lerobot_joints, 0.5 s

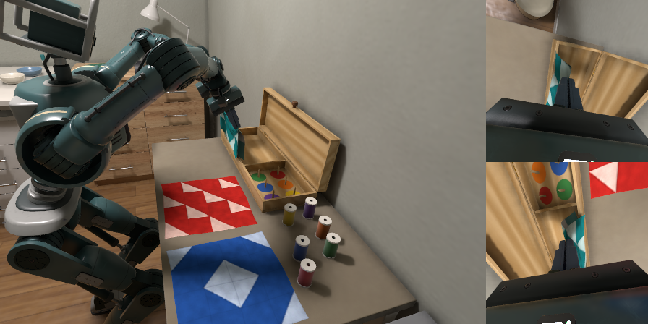R joints 129 9 -117 90 -74 66 -17, 511 5 971, 41 0 -91, -91 -2 -41, 2. L joints 128 44 -115 108 95 -73 -29, 505 193 972, 41 0 -91, 91 1 41, 2. Torso joints 264. Base. Camera 249 -860 1354, 28 82 -51, 95 -29 5
{"right_j1.pos": 129.2, "right_j2.pos": 8.7, "right_j3.pos": -116.5, "right_j4.pos": 90.3, "right_j5.pos": -74.1, "right_j6.pos": 66.3, "right_j7.pos": -16.5, "right_grip.pos": 2, "left_j1.pos": 128.2, "left_j2.pos": 44.4, "left_j3.pos": -115.1, "left_j4.pos": 108.2, "left_j5.pos": 94.8, "left_j6.pos": -72.8, "left_j7.pos": -28.9, "left_grip.pos": 2, "t1.pos": 263.6, "forward.pos": 0.0, "left.pos": 0.0, "turn_left.pos": 0.0}

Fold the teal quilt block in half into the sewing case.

{"right_j1.pos": 129.7, "right_j2.pos": 9.6, "right_j3.pos": -116.6, "right_j4.pos": 95.4, "right_j5.pos": -72.8, "right_j6.pos": 65.6, "right_j7.pos": -13.4, "right_grip.pos": 0, "left_j1.pos": 128.3, "left_j2.pos": 46.6, "left_j3.pos": -115.3, "left_j4.pos": 113.1, "left_j5.pos": 95.5, "left_j6.pos": -73.7, "left_j7.pos": -26.4, "left_grip.pos": 0, "t1.pos": 262.7, "forward.pos": 0.2, "left.pos": 0.0, "turn_left.pos": 0.0}
